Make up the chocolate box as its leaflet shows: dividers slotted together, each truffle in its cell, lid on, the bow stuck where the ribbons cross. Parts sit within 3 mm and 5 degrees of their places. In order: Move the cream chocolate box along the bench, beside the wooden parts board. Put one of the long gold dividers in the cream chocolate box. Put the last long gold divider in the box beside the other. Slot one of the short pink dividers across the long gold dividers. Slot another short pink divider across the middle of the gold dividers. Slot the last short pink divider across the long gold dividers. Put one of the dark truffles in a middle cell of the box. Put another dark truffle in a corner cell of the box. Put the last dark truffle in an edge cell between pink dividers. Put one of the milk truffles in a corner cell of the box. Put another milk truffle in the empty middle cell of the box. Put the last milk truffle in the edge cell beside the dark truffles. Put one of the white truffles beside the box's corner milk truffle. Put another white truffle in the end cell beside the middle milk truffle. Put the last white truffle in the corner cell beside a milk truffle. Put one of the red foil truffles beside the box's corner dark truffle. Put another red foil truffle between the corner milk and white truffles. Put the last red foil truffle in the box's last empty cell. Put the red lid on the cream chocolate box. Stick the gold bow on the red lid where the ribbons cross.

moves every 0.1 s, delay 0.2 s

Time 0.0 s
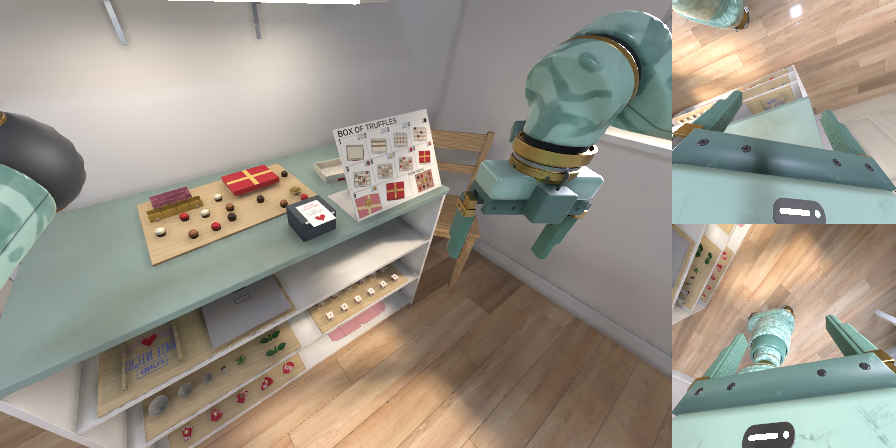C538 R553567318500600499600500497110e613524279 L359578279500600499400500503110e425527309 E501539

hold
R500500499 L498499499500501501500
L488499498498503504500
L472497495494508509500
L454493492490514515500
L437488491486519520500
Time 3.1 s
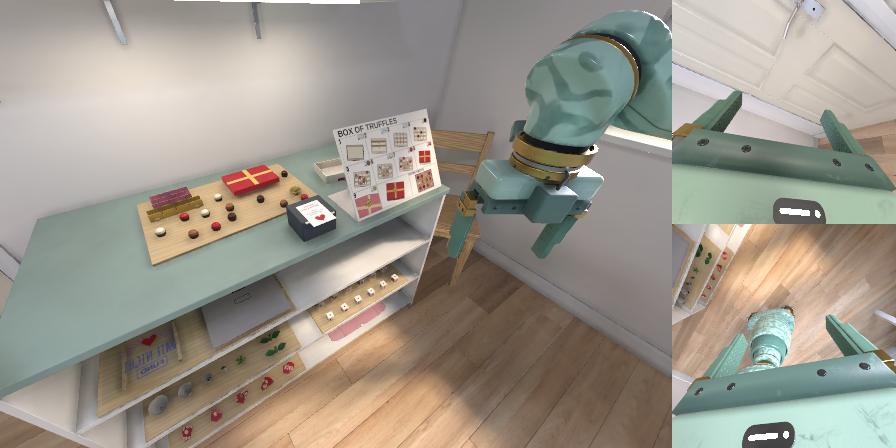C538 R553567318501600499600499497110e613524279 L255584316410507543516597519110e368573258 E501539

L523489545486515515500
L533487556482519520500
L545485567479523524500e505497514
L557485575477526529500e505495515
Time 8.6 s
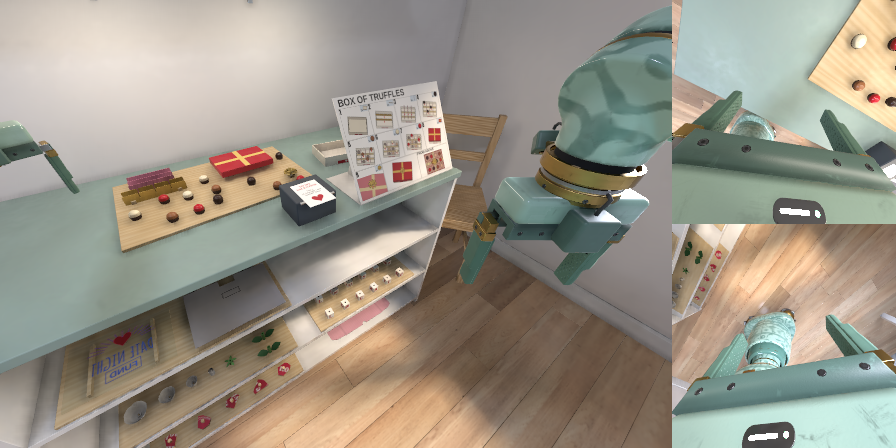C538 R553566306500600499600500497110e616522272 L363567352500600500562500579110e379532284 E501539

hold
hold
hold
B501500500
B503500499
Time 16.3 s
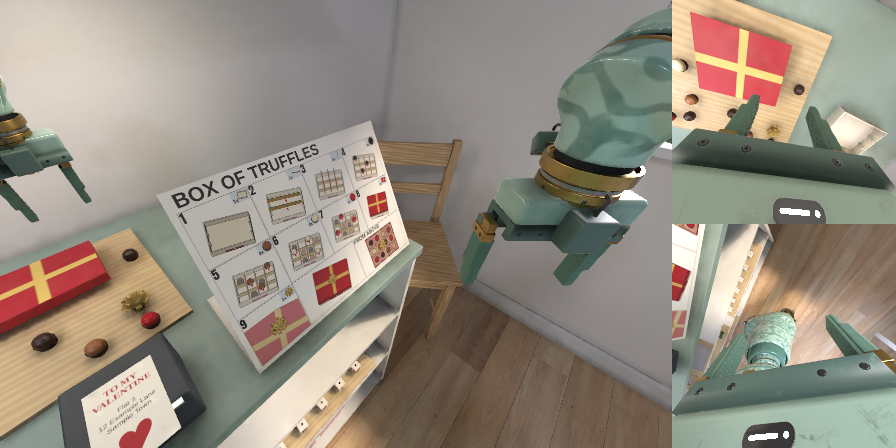C538 R553567306500600499600500497110e616523272 L376573356499600500567501574036e380536286 E501539

L550523515500508499500
L551523515500508500500
L550522515501507500500
L547521515501507499500
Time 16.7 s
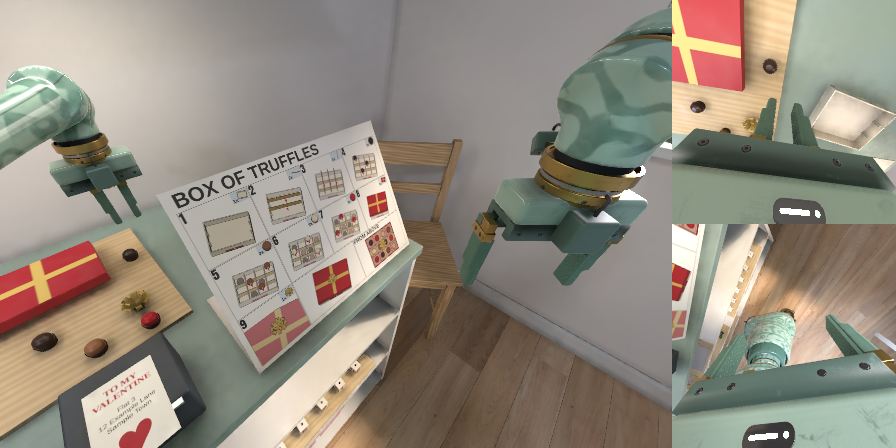C538 R553567306500600499600499497110e616522272 L398584362499600499575501566022e387541292 E501539

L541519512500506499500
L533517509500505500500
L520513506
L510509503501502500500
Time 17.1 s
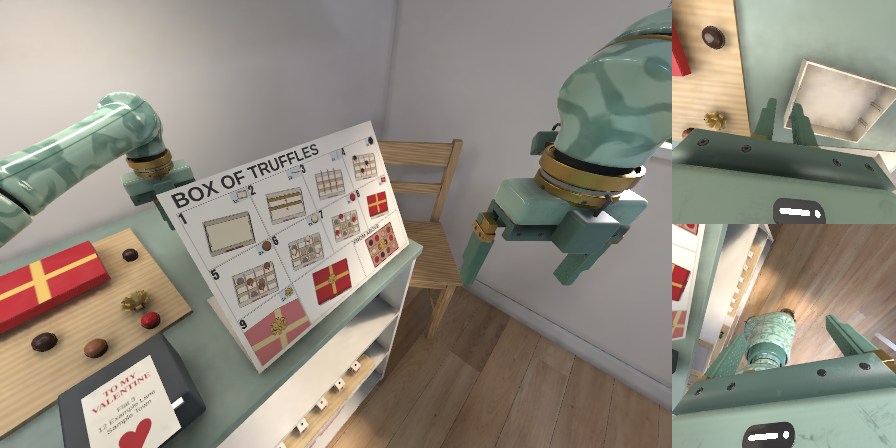C538 R553567306500600499600500497110e615522272 L416593367500600499581501559022e397546298 E501539

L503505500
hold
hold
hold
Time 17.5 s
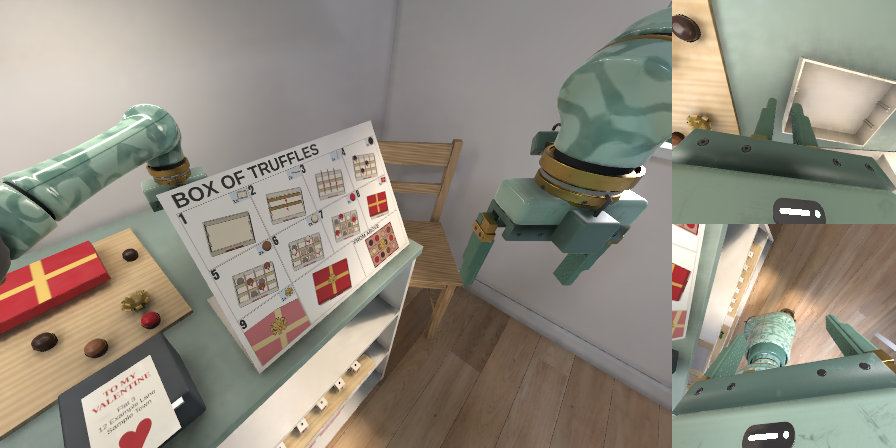C538 R553567306500600499600500497110e616523272 L419595368500600500582500558022e399548299 E501539

hold
L506501502
L512503504500499500500
L513504503
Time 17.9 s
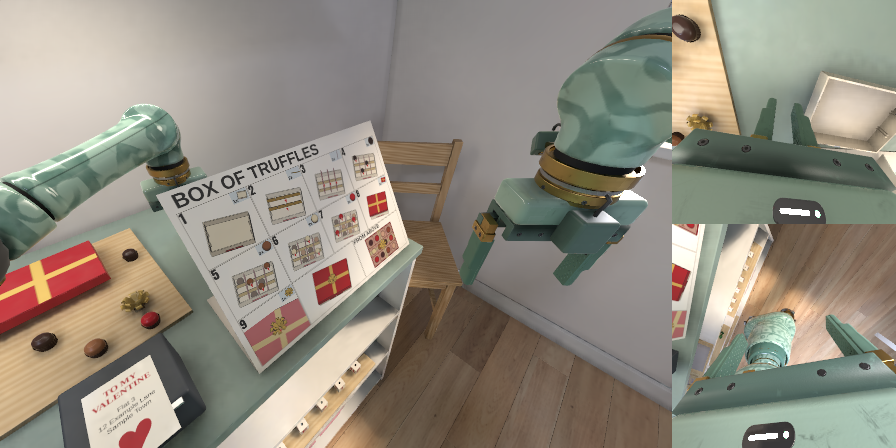C538 R553567306500600499600500497110e616523272 L420596369500600500582500558022e400548300 E501539

L510503502e506498503
L505501501
hold
hold
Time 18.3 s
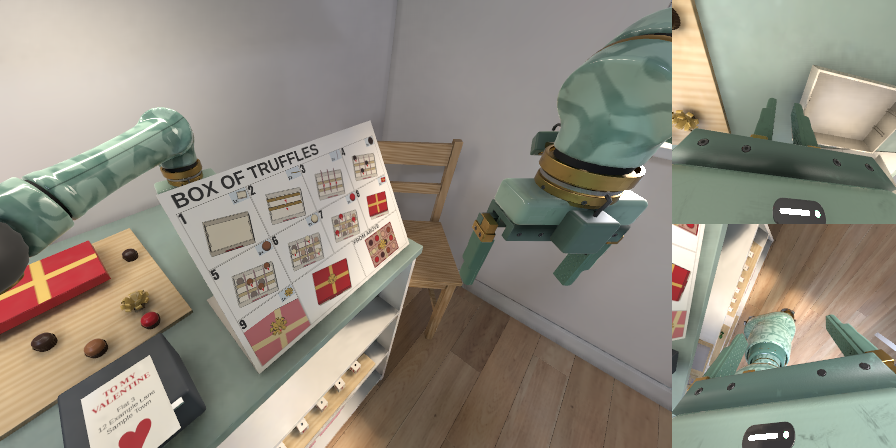C538 R553567306500600499600500497110e616523272 L424597370500600500581500558022e403547301 E501539

L500500499
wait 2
L503493501
L508488502
L517492505
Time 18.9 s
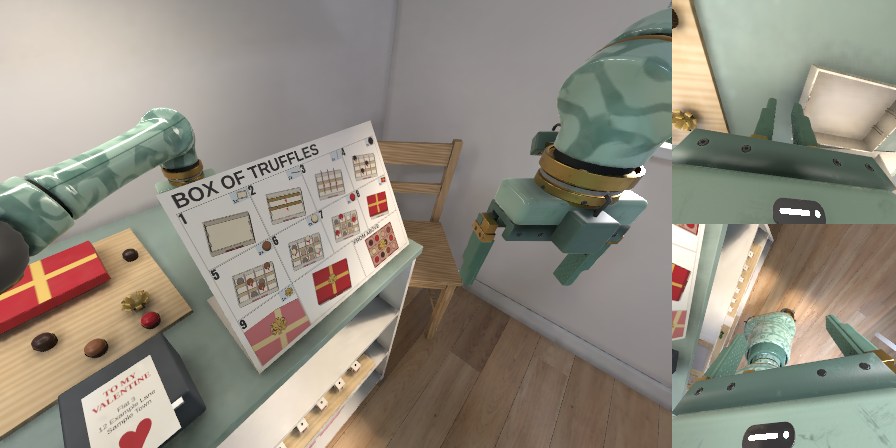C538 R553567306500600499600500497110e616523272 L425596370500600500581500559022e403547301 E501539

L522500507
L516506505
L508509502
L502506500
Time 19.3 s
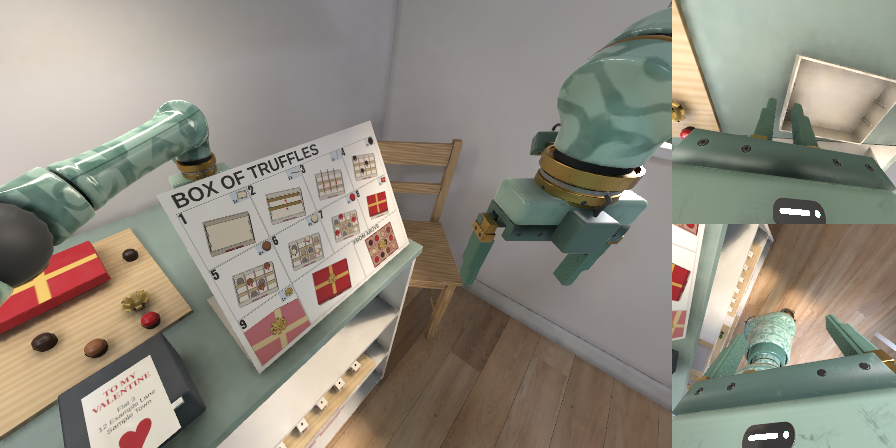C538 R553567306500600499600500497110e615523272 L432596372500600500581500559022e409546304 E501539

hold
hold
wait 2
L499505499500499499500
L499512500
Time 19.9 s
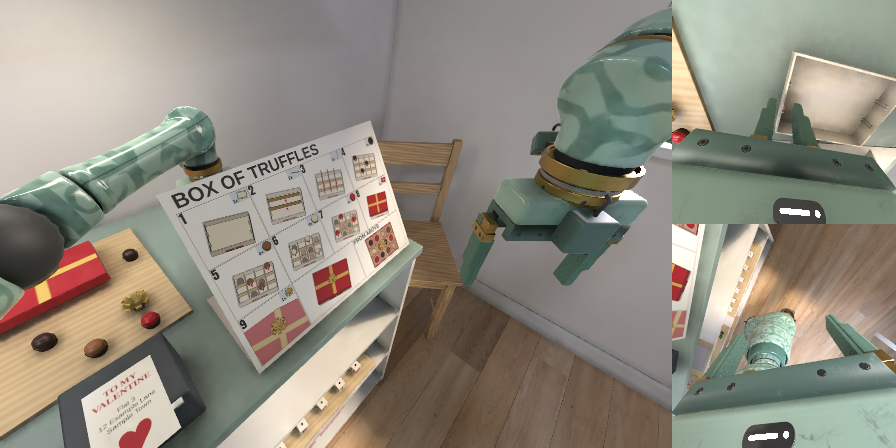C538 R553567306500600499600500497110e616523272 L432597373500600500581500559022e410547304 E501539

L500516500
L501515500
L500512499
L500509499
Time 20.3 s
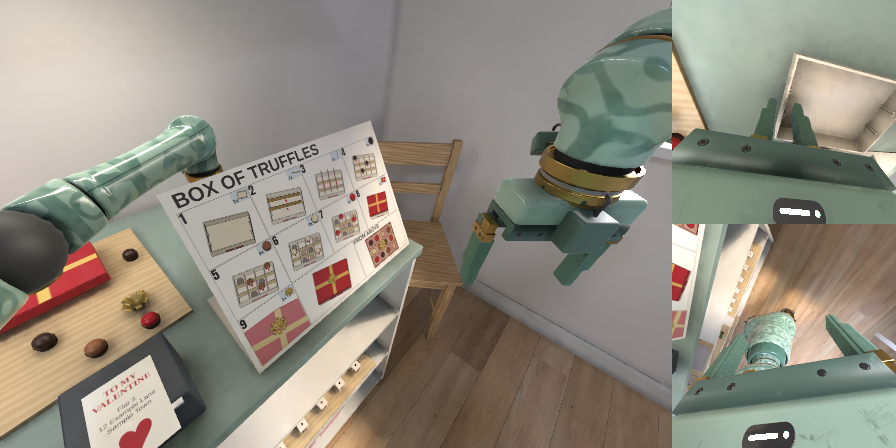C538 R553567306500600499600500497110e616523272 L432603373501600500581500559022e410550304 E501539

hold
hold
hold
R500499499500500500460 L499499499500500500478
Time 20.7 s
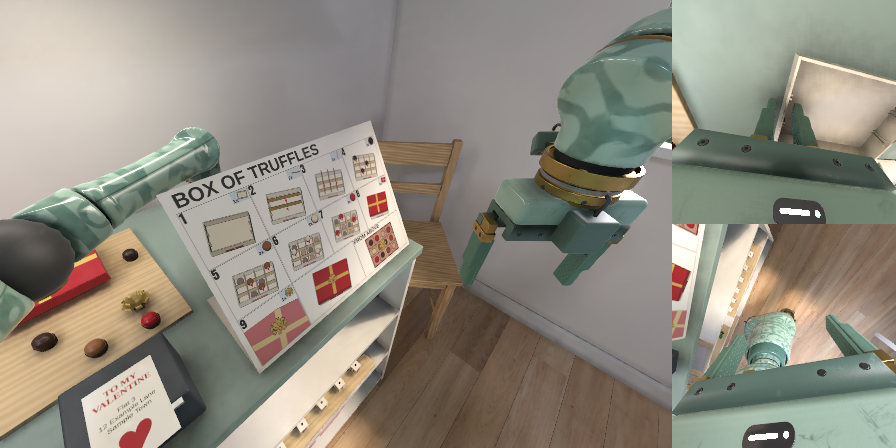C538 R553567306500600499600500497110e616523272 L432606373501600500581500559022e410552304 E501539

R500499499500500500460
R500500499500500500460 L500500500
R500500500500500500468
hold
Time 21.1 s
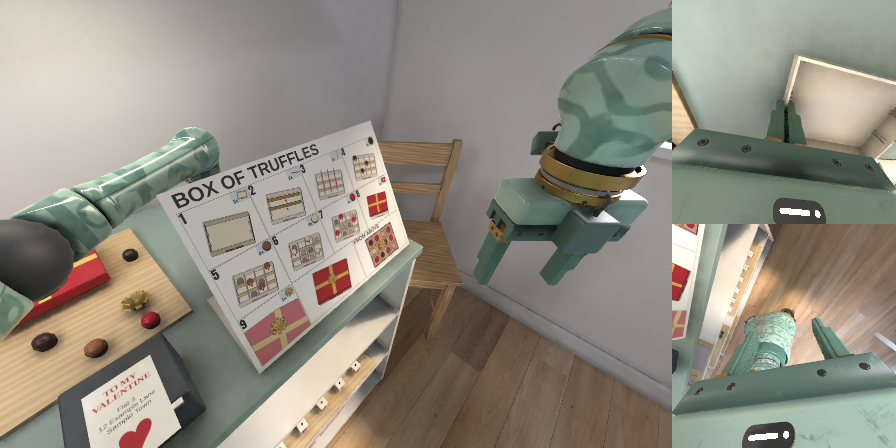C538 R553567306500600499600500497056e616523272 L432606372501600500581500559002e410552304 E501539

hold
R499496496 L500494499
R498489491 L500483499
R497477482 L500469499
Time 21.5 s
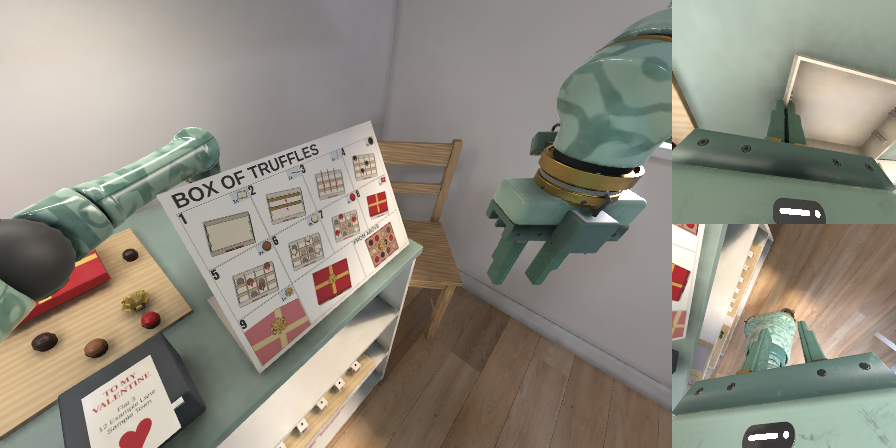C538 R553567306500600499600500497038e615522272 L432606373500600500581500559002e410551304 E501539

R496465472 L500458499
R495457466 L500460499
R494455463500500500500 L501472500
R493455463 L500486500
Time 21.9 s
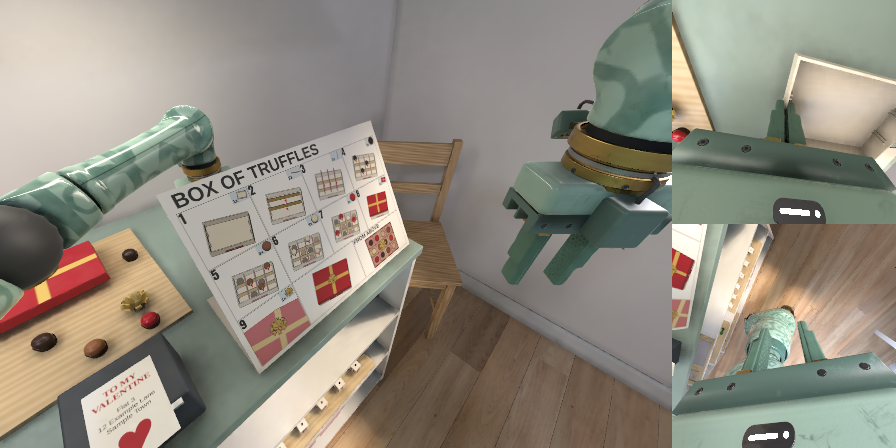C538 R551555297500600499600500497038e615516269 L432592372501600500581500559002e410544304 E501539

R493455464 L500494500
R494458467500500500500 L500498499
R495465471
R496473478
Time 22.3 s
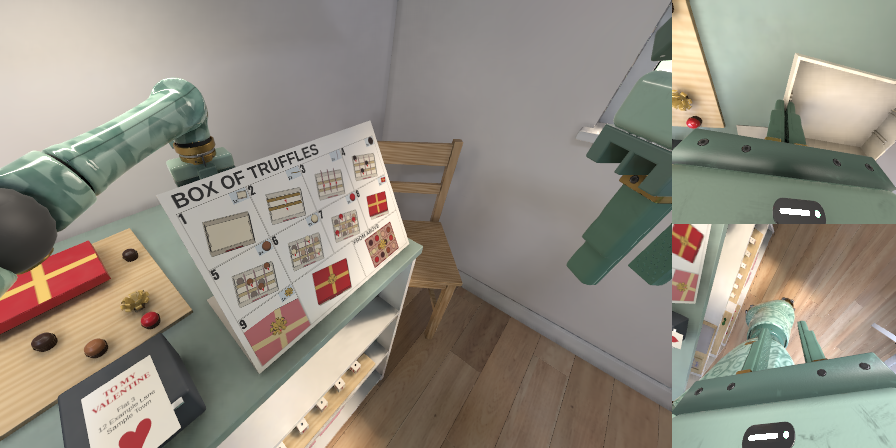C538 R548535282500600500600500497038e613505265 L432587373500600500581500559002e411542304 E501539

R498483486
R499491492
R500496496
hold
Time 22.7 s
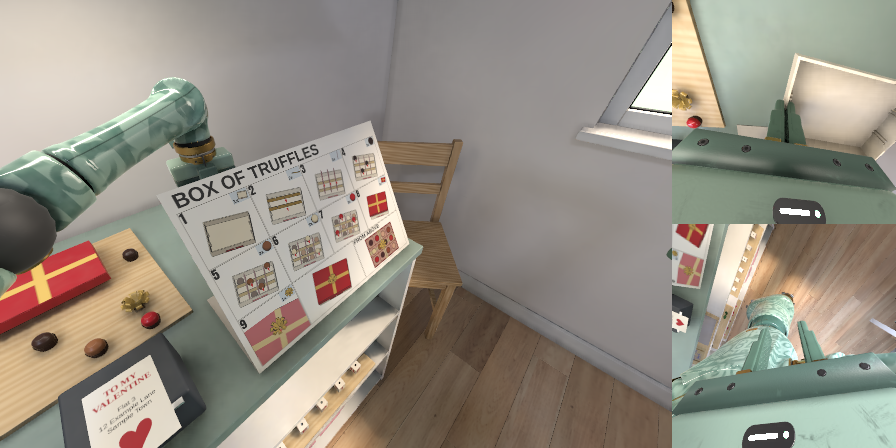C538 R546525274500600500600500497038e611500263 L432587373500600500581500559002e411542304 E501539

hold
B500500501
B497504511
B493512528
B489518543
